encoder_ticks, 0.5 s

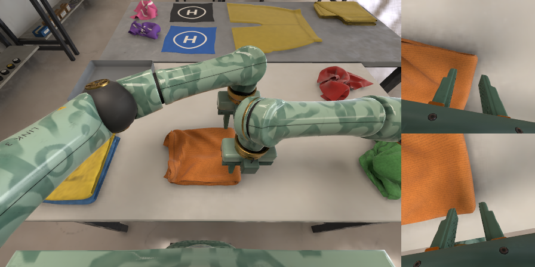R joints 79 34 -88 130 109 -115 133, 339 -104 73, 0 -1 -100, 0 -100 1, 34. L joints 82 -9 -81 63 107 -112 -72, 486 -104 73, -1 -1 -100, 1 -100 1, 36. Torso joints 289. Base. Head 0 56. Camera 157 0 512, 56 0 -83, 0 -100 0
2947,2435,1046,3528,3288,738,3565,34,2980,1941,1122,2768,3265,774,1230,36,289,0,0,2048,2047,2686

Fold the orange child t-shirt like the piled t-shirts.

2925,2465,1057,3537,3271,742,3539,34,2977,1908,1119,2722,3253,779,1215,36,289,0,0,2048,2047,2686
